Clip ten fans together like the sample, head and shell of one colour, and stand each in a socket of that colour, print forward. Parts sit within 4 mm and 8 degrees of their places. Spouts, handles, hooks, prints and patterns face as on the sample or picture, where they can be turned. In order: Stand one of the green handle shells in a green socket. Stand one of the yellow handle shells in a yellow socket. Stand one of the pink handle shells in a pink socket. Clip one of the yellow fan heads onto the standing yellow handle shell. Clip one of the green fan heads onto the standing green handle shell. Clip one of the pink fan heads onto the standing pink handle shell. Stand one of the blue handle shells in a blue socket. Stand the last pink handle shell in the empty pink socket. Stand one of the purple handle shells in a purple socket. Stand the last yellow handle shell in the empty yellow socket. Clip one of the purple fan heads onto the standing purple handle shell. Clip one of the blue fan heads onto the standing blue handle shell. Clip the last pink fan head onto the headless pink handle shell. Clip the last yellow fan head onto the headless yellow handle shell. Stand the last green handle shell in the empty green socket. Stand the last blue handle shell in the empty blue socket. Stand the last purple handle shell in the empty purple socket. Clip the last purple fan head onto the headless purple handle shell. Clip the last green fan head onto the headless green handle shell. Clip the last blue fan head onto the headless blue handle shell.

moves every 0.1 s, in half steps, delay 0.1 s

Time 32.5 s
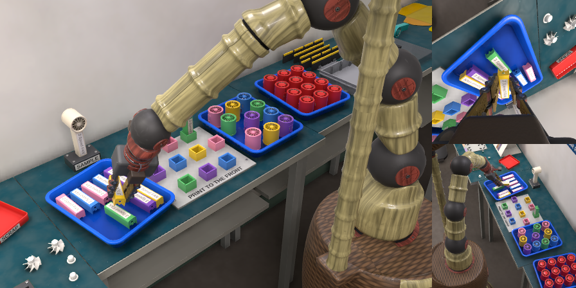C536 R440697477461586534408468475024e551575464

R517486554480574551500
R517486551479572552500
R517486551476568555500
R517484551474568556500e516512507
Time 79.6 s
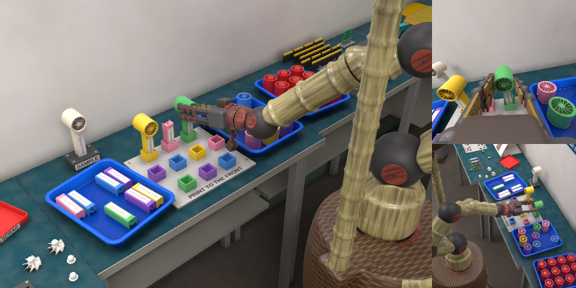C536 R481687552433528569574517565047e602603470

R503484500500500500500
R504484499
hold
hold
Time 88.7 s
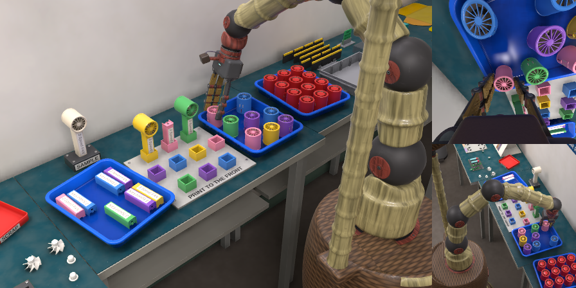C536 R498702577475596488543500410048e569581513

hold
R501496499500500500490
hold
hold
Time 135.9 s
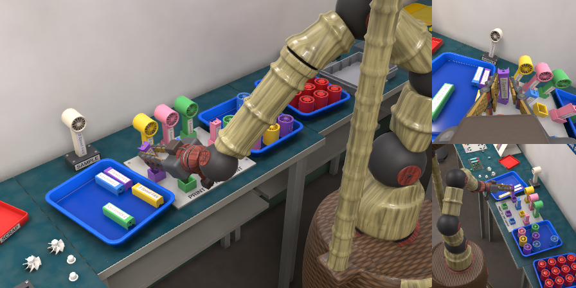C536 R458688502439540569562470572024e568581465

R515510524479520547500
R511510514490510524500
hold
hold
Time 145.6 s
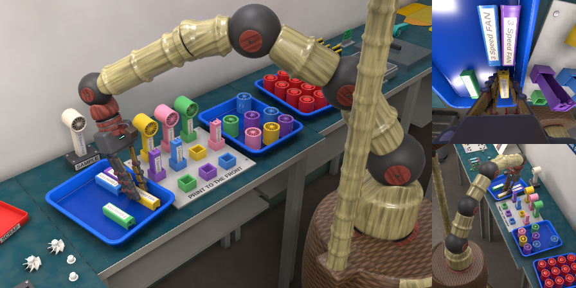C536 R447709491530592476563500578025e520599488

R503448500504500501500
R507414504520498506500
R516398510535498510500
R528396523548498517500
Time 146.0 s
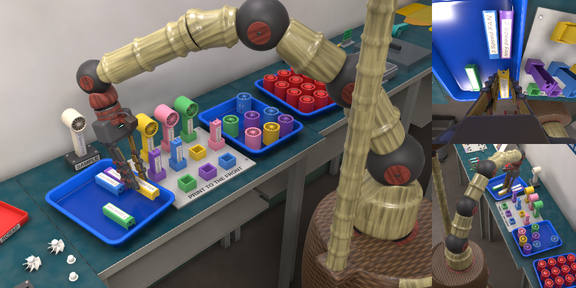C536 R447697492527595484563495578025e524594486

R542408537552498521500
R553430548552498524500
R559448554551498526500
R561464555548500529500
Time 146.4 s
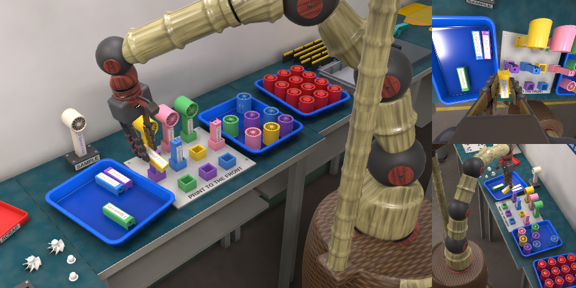C536 R456681500511598519564478574025e544578477

R561472555545500531500
R562478554541498533500
R561480553539498534500
R561482553537498537500
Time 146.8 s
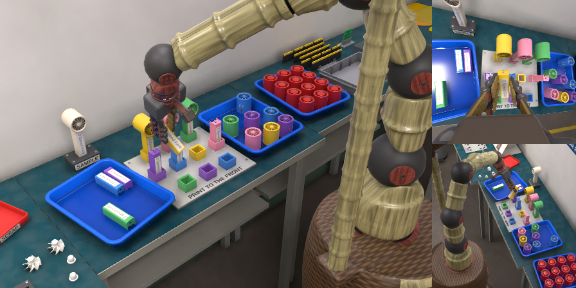C536 R468676511490587548569472567025e567569473

R559484551534498540500
R559490551529498541500
R559500551527496544500
R558522547525496545500
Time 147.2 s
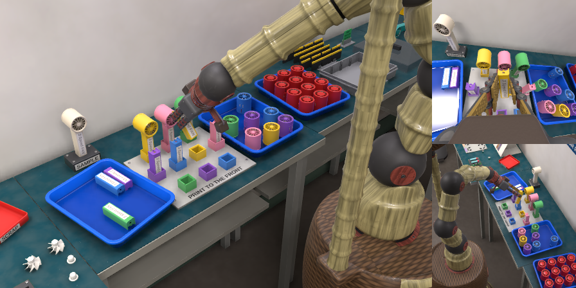C536 R480673524463565566576480562025e593569471

R552542541521494547500
R534562526517492543500
R518572510511492537500
R506562500506494525500
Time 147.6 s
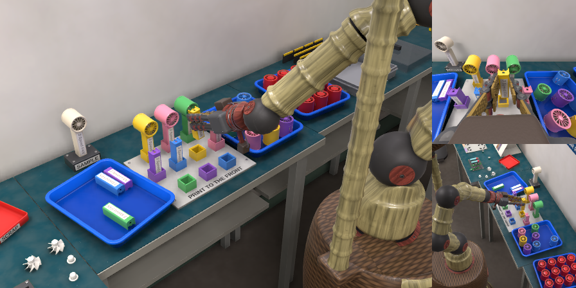C536 R487683530445545571577494563025e601577471

R503542497503496514500
R504518499
R504506499
hold
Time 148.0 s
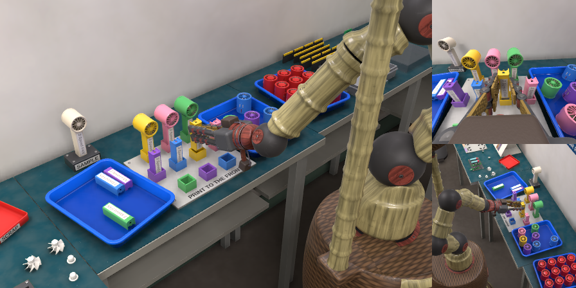C536 R488691530440538570576500565025e599586471

hold
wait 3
R503502500
R503510500
R503516500
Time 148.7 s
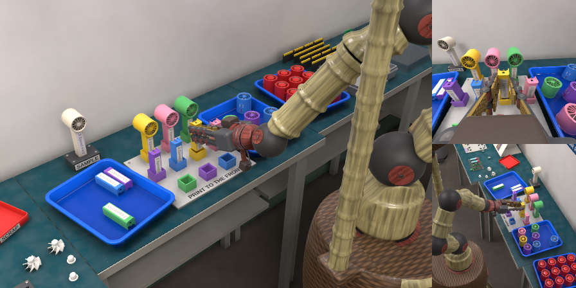C536 R488691530440538570576500565025e598586471

R503518500
R503522500
R504526499
R501520499
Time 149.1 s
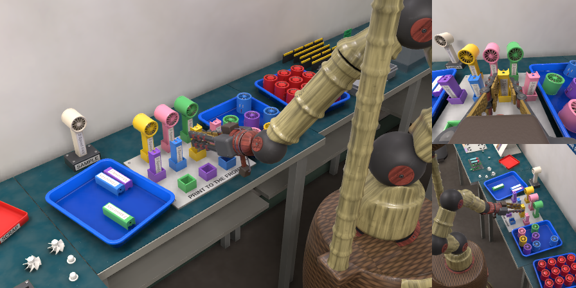C536 R488696530440538570576500565025e595588471

R501512499
hold
hold
R503500500499500499510
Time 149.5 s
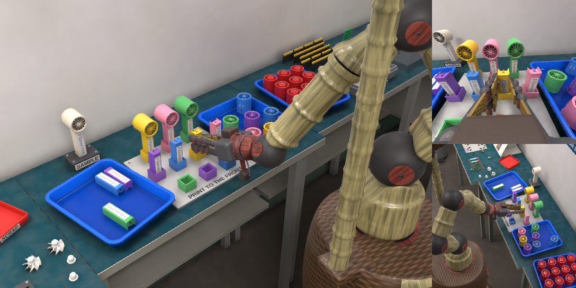C536 R488699530440538570576500565025e593590472

hold
hold
hold
hold
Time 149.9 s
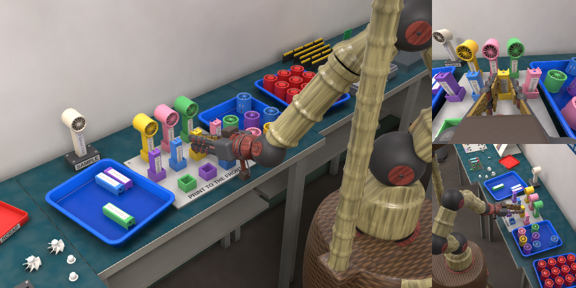C536 R488699530440538570576500565026e593590472

hold
hold
hold
R514480486499500501500
R524460476493504501500
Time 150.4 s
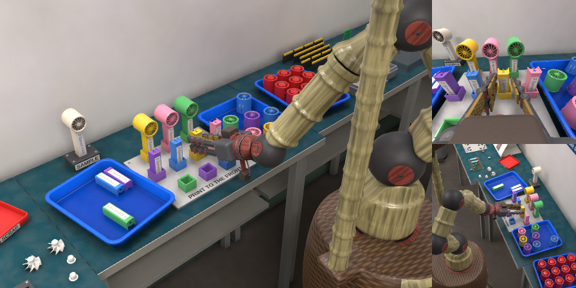C536 R488699530440539570576500565035e593590472

R531432483472518508500
R534420500449534517524
R542438531432546522500
R553472557424552522500
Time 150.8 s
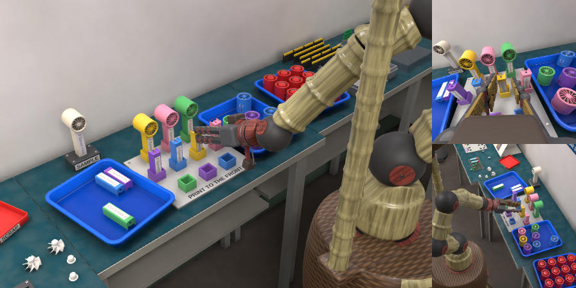C536 R493688527446548569583515554035e606582470

R553494565428554521500
R548500560435552519500
R539504548446544514500
R534502540456536510500
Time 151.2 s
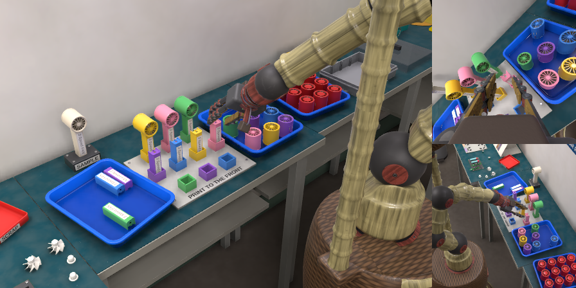C536 R503685539460574555589544506044e607571468

R530502533462532507500
R528502531465532507500
R527504530466530505500
R527502530465528504500
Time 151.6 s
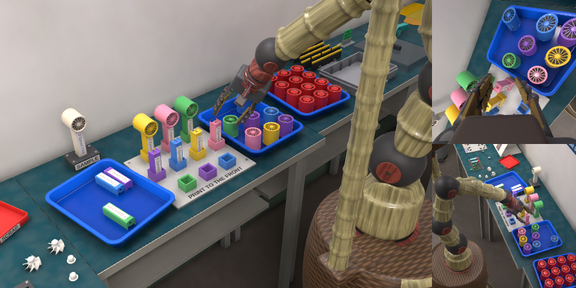C536 R509686547467585540584546471059e600562472

R527502530465526504500e472492531
R537506540455534503500
R549510555439546501500
R556512568432548500500
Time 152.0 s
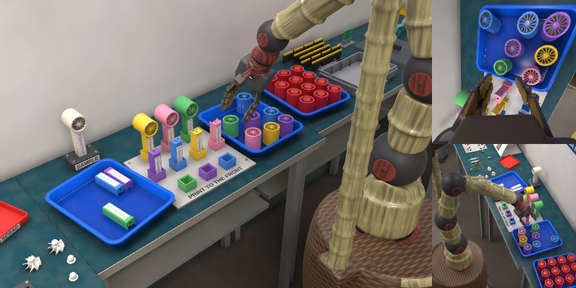C536 R515688553471593522573536442059e594560478

R558514572438542497500
R546518555458528497500
R530518530477516497500
R514512509492506497500
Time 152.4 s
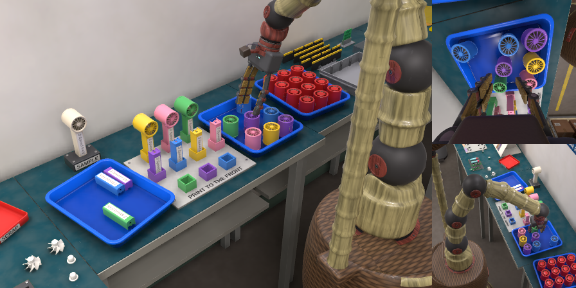C536 R525691568474596488552504415059e585564499

hold
hold
hold
hold
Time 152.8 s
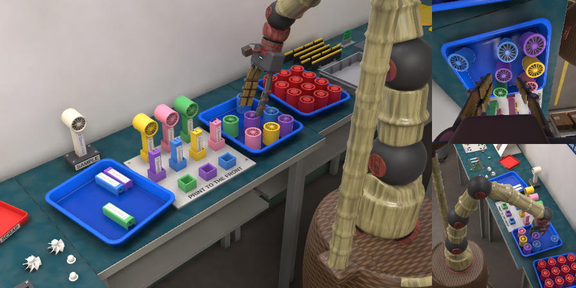C536 R527693569475596485550500413059e584566503

hold
hold
R501506499501500499500
R501516499500502497500
R501530499
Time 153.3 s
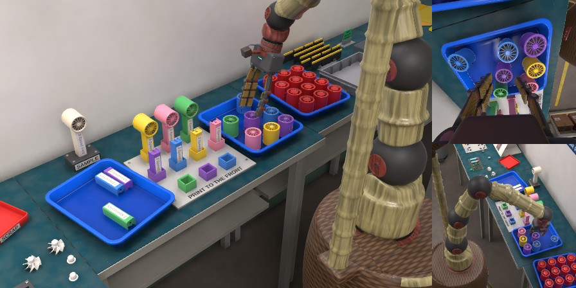C536 R527694569475596486550500413059e584566503

R501536501
R503534500
R503526500
R503514497
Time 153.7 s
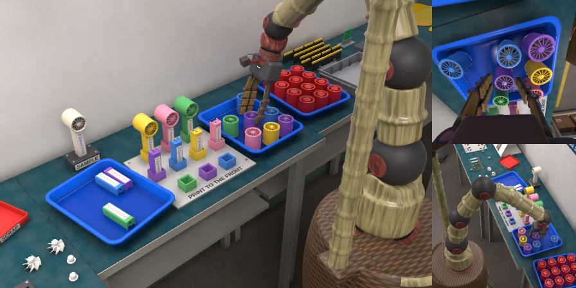C536 R526702569476596485549499413059e582568507

hold
hold
R503496500500500500482
hold
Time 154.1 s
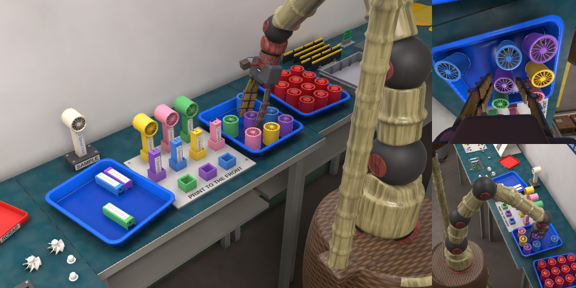C536 R526703569476596486549499413059e581568508

hold
hold
hold
hold
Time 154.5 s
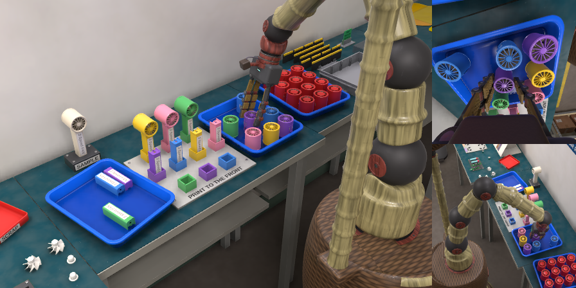C536 R526703569476596485549499413048e581568508

hold
hold
R503496500500500500490
hold
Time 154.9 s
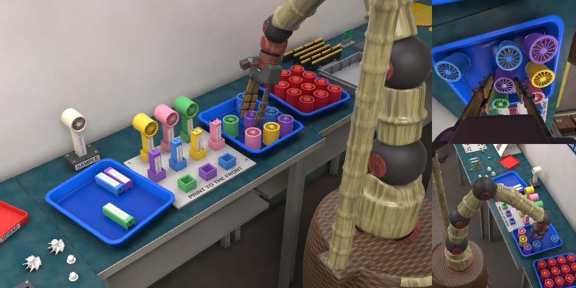C536 R526703569476596485549499413047e581568508

hold
hold
hold
hold
hold
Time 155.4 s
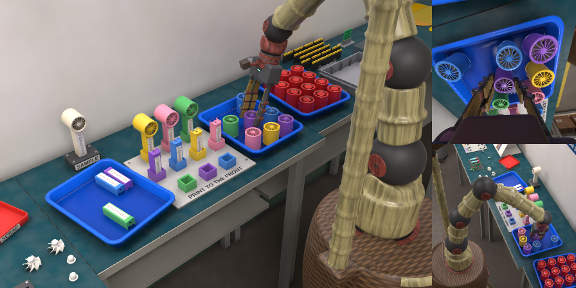C536 R526703569476596485549499413047e581568508

R503474497
R503446497503498500500
R497414494513492501500
R487398484523482503500
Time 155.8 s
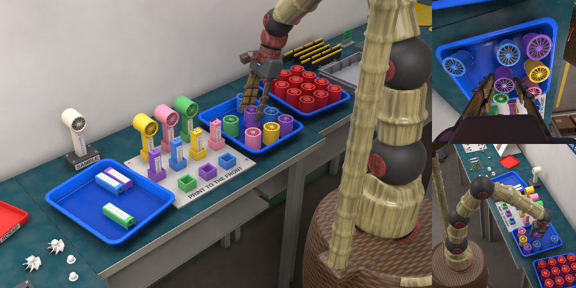C536 R526696569476596487550500413047e583567505

R465398464538470504500
R444414443549460505500
R427444426559452503500
R421466423561450502500
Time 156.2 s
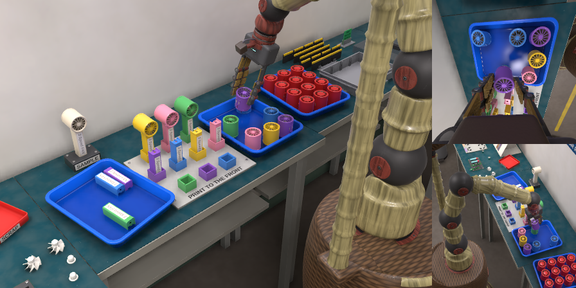C536 R518678560474596510568526431047e591561484

R428482430555454499500
R440488442547462499500
R447492449542464497500
R449492452541466496500
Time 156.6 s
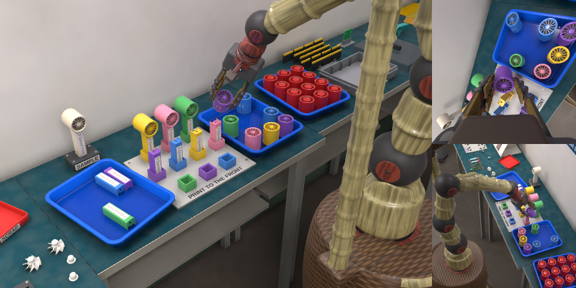C536 R503675547468587538584544469047e600560472

R451492450542468495500
R448492447544468493500
R442490442550464490500
R434488436554462489500
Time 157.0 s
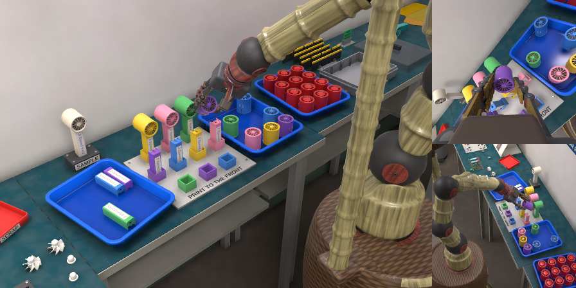C536 R492674536461574555590544504047e601562470

R420486425561460488500
R410486415567460488500
R406494408567462488500
R410504409559466489500
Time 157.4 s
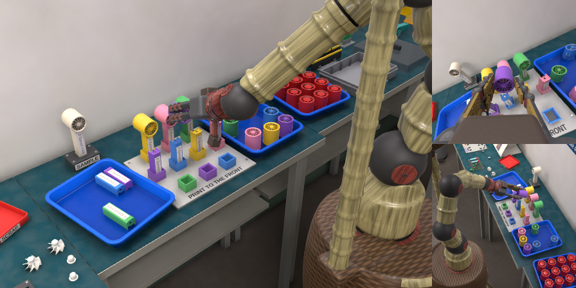C536 R475672520450550571586523545047e592568471

R428528427548472492500
R452548452537480495500
R477552477523488497500
R494540494513494499500
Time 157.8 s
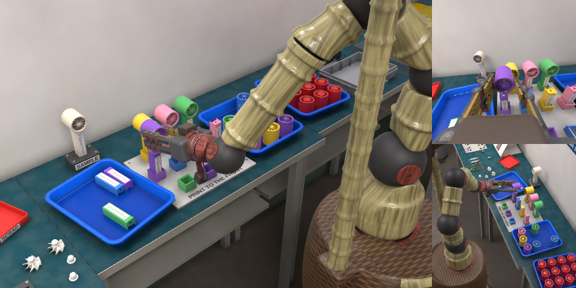C536 R461681506439529574577500563047e568578465

R504522501
hold
hold
Re521518504
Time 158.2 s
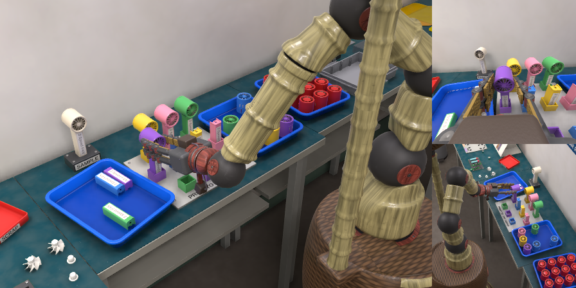C536 R461684506438528574576499564047e565580465

hold
hold
hold
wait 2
R503500500500498500500
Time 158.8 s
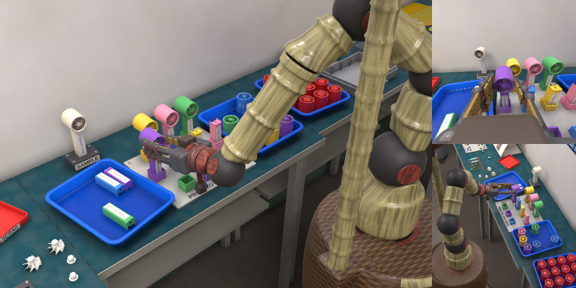C536 R461684506438528574577499564047e567581465

R503504500
R503506500
R503508500
R504510499
